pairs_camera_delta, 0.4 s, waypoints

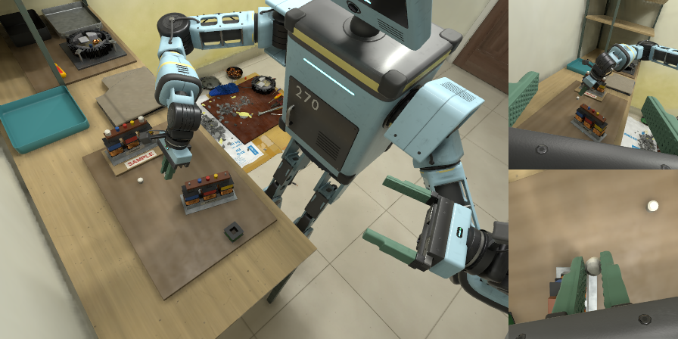R -263 10 874, -40 70 60, -57 -70 43, 17. L 211 63 480, -86 -42 28, 51 -66 55, 110. Base. Camera 1709, 10 -58 -81

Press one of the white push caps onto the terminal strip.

R: position x=+73 y=+5 z=-11 rotation rx=+0.2 ry=-1.1 rz=-1.9 grip=-8 | L: position x=+0 y=+0 z=+0 | base forward=+0 left=+0 turn_left=+0.0
